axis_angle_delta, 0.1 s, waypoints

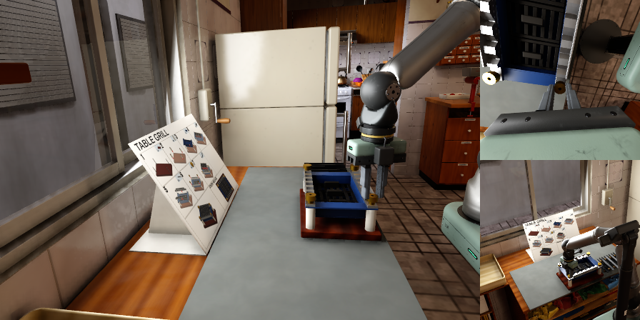R 396 172 125, 0 0 -100, -97 -24 0, 22. Base. Camera 568 865 410, 17 -94 -29, -98 -17 -5

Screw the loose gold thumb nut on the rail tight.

position: 0.0 0.0 -0.1; rotation: -0.01 0.00 -1.00 36.5; gripper: 1.2
base: 0.0 0.0 0.0
